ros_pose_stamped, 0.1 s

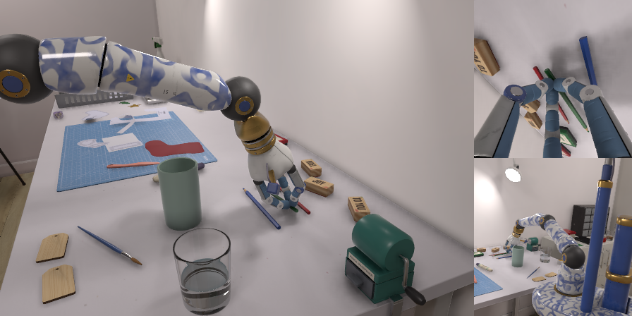R 657 -435 31, 40 -15 -91, -13 97 -21, 0, tips 0 -7 147, 7 5 147, -7 3 146. Camera 99 -801 406, 68 62 -39, 66 -75 -4
pose: {position: {x: 0.6569, y: -0.4349, z: 0.0306}, orientation: {x: -0.083, y: 0.973, z: -0.092, w: 0.196}}
gripper: {position: 0.0000}
thumb: {thumb_x: 0.0000, thumb_y: -0.0073, thumb_z: 0.1470}
index: {index_x: 0.0069, index_y: 0.0046, index_z: 0.1469}
middle: {middle_x: -0.0072, middle_y: 0.0027, middle_z: 0.1464}

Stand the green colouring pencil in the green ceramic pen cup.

pose: {position: {x: 0.6533, y: -0.4336, z: 0.0540}, orientation: {x: -0.083, y: 0.973, z: -0.091, w: 0.196}}
thumb: {thumb_x: 0.0000, thumb_y: 0.0012, thumb_z: 0.1420}
index: {index_x: -0.0036, index_y: -0.0019, index_z: 0.1399}
middle: {middle_x: 0.0023, middle_y: -0.0018, middle_z: 0.1404}
